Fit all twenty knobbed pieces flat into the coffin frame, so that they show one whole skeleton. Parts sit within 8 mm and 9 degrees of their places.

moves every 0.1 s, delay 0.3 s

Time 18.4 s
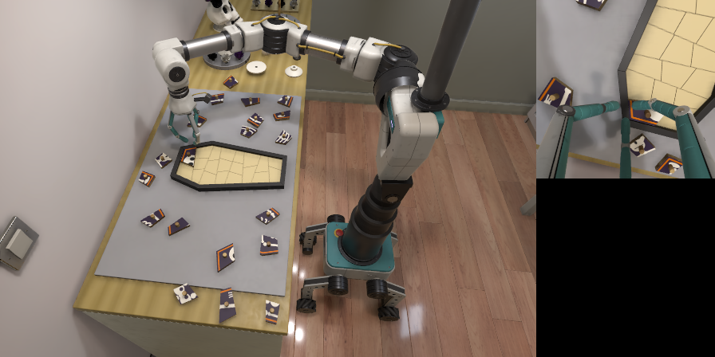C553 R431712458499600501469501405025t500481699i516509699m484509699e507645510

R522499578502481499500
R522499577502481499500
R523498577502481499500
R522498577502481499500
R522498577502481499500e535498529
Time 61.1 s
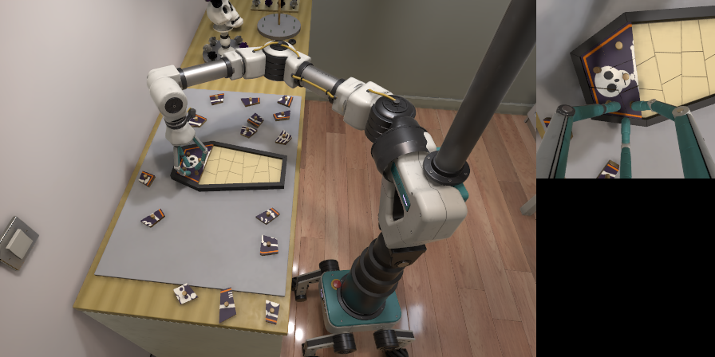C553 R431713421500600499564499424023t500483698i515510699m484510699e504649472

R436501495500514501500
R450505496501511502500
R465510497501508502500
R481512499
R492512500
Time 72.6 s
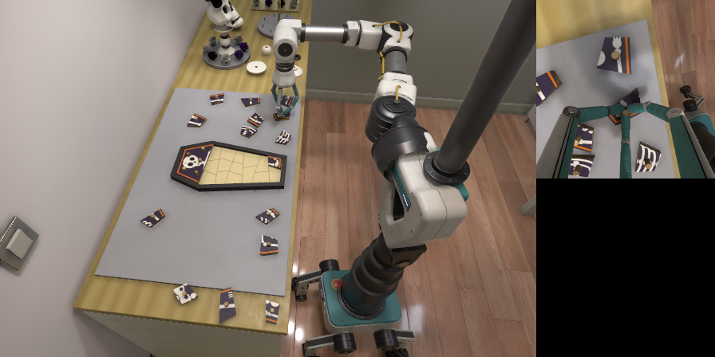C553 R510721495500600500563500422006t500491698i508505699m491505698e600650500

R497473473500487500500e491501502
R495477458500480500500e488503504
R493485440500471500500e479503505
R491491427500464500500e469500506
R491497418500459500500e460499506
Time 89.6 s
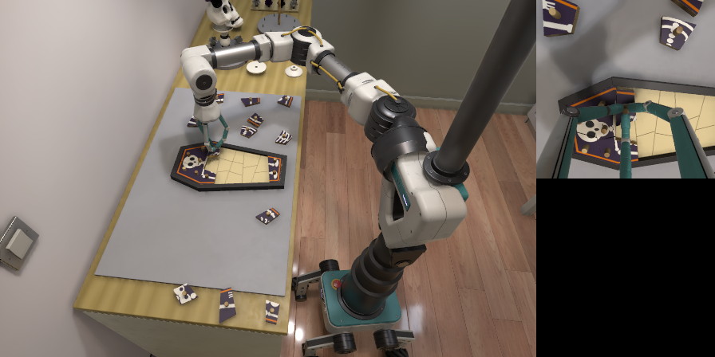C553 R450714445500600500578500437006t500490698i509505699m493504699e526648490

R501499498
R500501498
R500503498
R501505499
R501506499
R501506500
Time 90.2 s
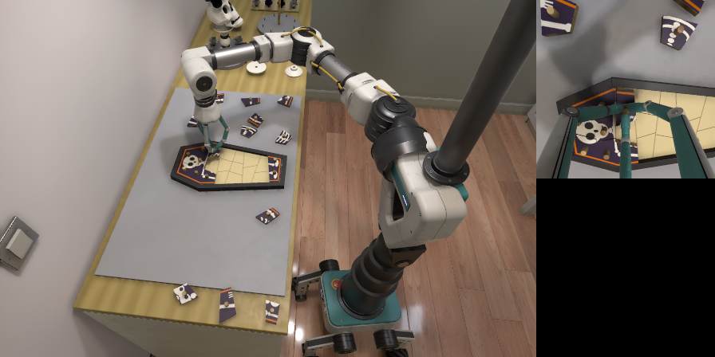C553 R449715445500600500577500437006t500490698i509505698m493504699e526648490

R500504500
R500502501
hold
R500499500
hold
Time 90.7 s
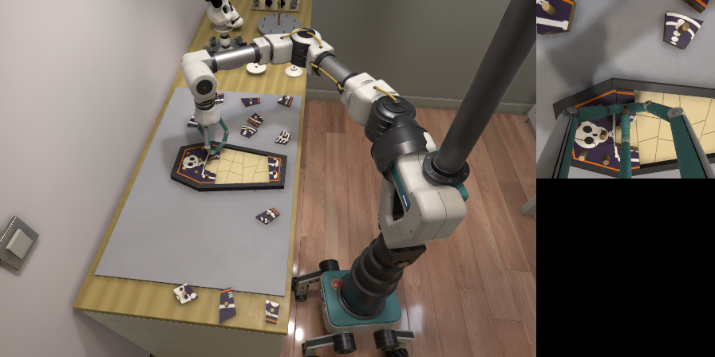C553 R449718445500600500577500437006t500490698i509505698m493504699e526649490

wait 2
Rt500509497i487491495m513493495
R501497499t500503499i496497498m505498498
Rt500499500i501500500m499500500
R501495499t500499500i501501500m499501500
R502493499t500498500i501501500m498501500
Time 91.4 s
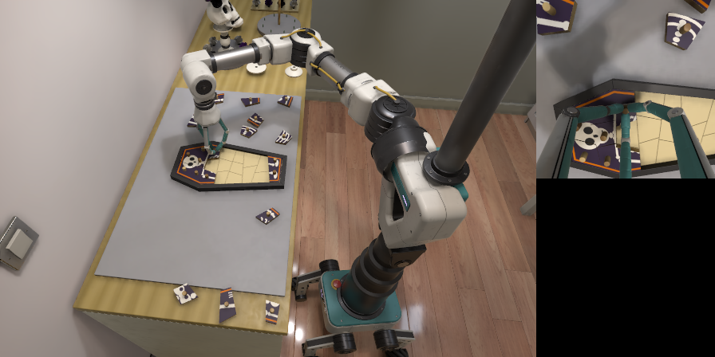C553 R449718445500600500577500437006t500490698i509505699m493504699e526649490

R501489500t500498500i502501500m498501500
R501486508500503500500t500494500i505503500m494503500
R500483518500508500500m494504500
R499486535500515500500i504502500m495503500
R498491550500521500500t500498500
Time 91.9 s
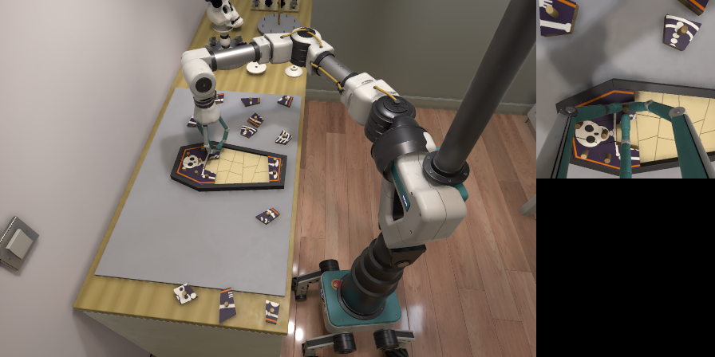C553 R449715446500600500577500436015t500485699i512507699m489506699e526648490

R496497567501528500500t500499501
R495499576501532500500m499500500
R495499582501535500500
R496498583501535501500
R496498584501535501500e504496502
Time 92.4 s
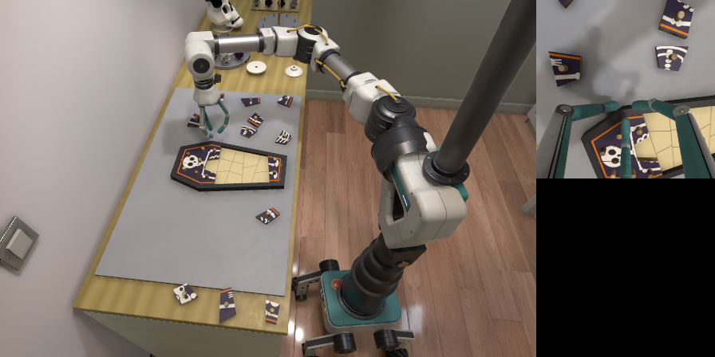C553 R447712465500600500557499418025t500481699i516509699m484509699e531648492

R496498583501535501500
R496498578501533500500
R496499569501530500500
R497504553501523500500
R498509538501517501500
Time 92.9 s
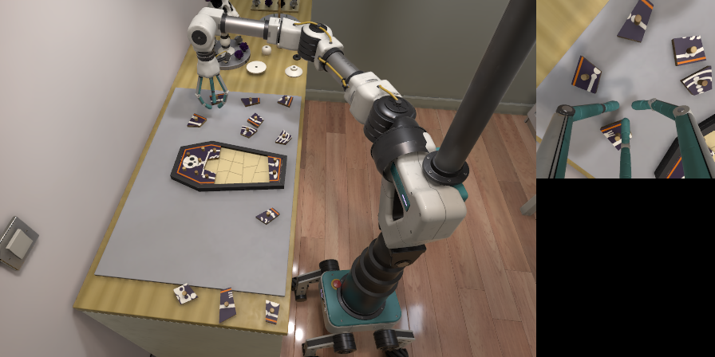C553 R445712504500600499503499400025t500481700i516509699m483509699e534647494

R500512521
R501511510
R501507502501501500500
R501502499
hold
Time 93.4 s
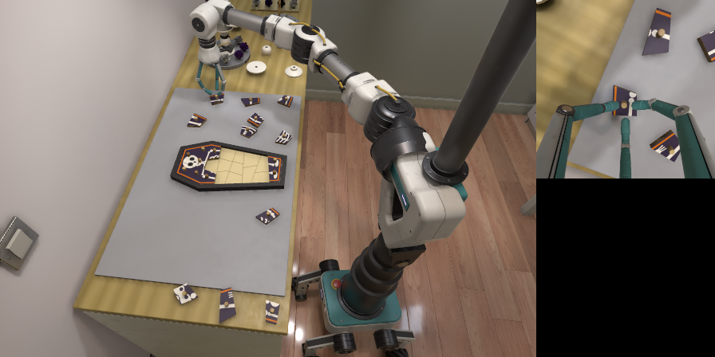C553 R444716521500600499480499402025t500481700i516509699m483509699e529647491

hold
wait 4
R502498498
hold
hold
hold
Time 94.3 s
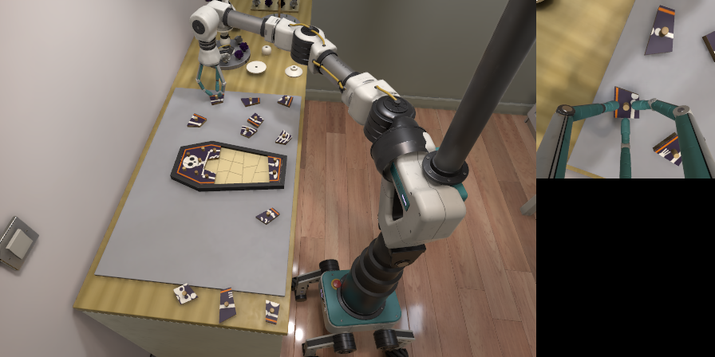C553 R444717521500600500479500402025t500481700i516509699m483509699e529648491

R502503498t500505500i497498500m504498500
R502507498
R503509498t500505500i497498500m504498500
R502508498t500505500i497498500m504498500
R502504498i497498500m504498500
Ri497498501
Rt500505498i496498498m505497498
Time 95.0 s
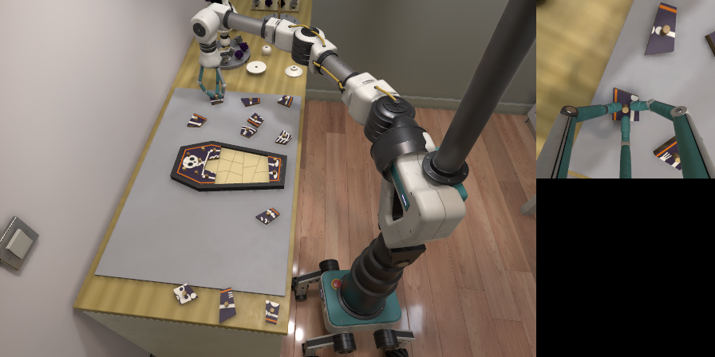C553 R444720521500600500479500402016t500486700i513507699m487507699e529649491

Rt500512495i487493494m514492494
Rt500509496i490495495m511494495
R501497499t500509497i489494496m512492495
R502494499t500512496i485491494m517489493
R502489498t500515495i482490492m520487491
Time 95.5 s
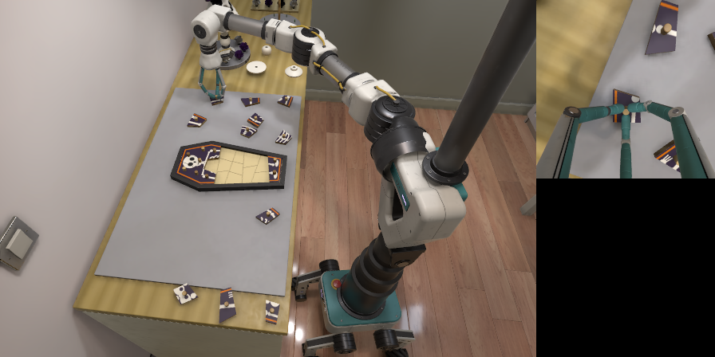C553 R444721521500600500479500402007t500491698i509505698m491506699e530649492

R503481494500497500500
R505474489500493500500t500514495m518488492
R511473477500483500500t500513495i484491493m517488492
R517476465500472500500t500512496i485492494m516489493
R524484448500459500500t500511496
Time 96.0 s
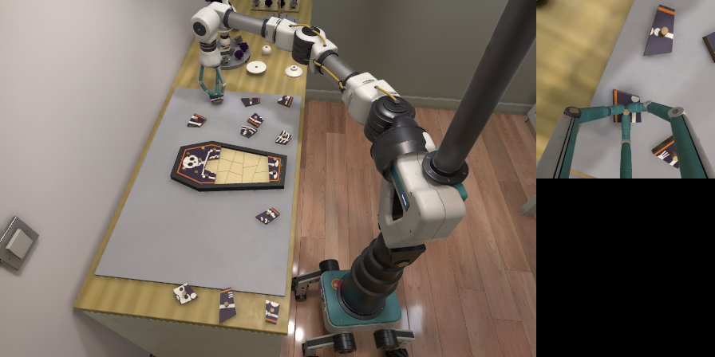C553 R444716520500600500482500402006t500492698i509505698m492506699e530648492

R529491436500449500500i486493494m515489493
R533496428500443500500i485492494m516489493
R534498425499440500500t500514495i483491493m518488491
R535498424499439499500t500515494i481490492m521487490
R534499423499438499500t500516494i480489491m522486489
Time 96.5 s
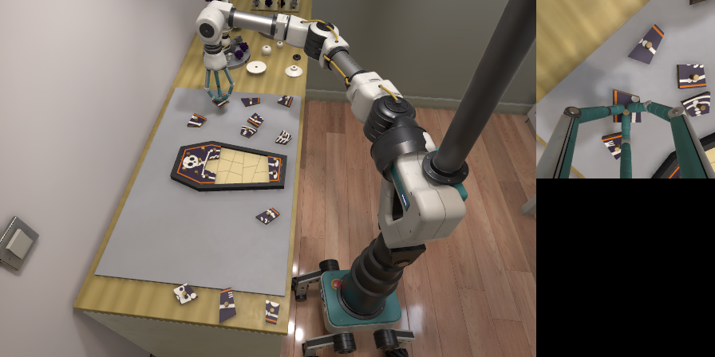C553 R452710502500600501532501405006t500492698i509505698m491506699e540647496

R534499423499438499500
R534499423499439499500i480490491m521486489
R535499424499439499500e499497501
R535499424499439499500
R534499424499439499500
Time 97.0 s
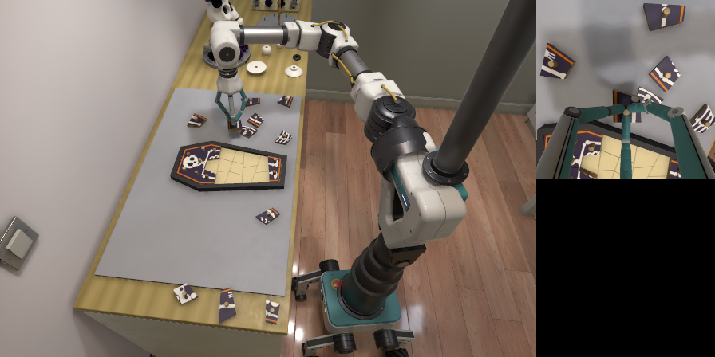C553 R468710466499600501597501476006t500492698i509505698m492506699e550649500

R534499424499440499500
R532499428499442499500
R530500434499447499500
R525504447499457500500
R519508460499468500500
